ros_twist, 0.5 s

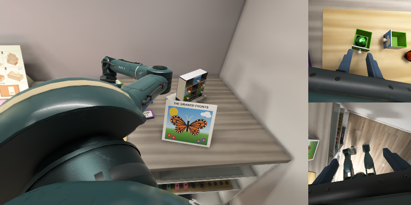R 403 -106 351, 0 0 -100, 0 -100 0, 110. L 146 595 67, -41 -40 -82, -70 71 0, 34. Base. Head 57 40. Camera 76 71 506, 42 64 -65, 84 -55 0

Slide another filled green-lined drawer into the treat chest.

right_twist: {linear: {x: 0.000, y: 0.000, z: 0.000}, angular: {x: 0.00, y: 0.00, z: 0.00}}
right_gripper: {position: 0.110}
left_twist: {linear: {x: -0.012, y: -0.008, z: -0.062}, angular: {x: 0.00, y: 0.00, z: 0.00}}
left_gripper: {position: 0.016}
cmd_vel: {linear: {x: 0.000, y: 0.000}, angular: {z: 0.000}}
head: {pan: 0.00, tilt: 0.00}
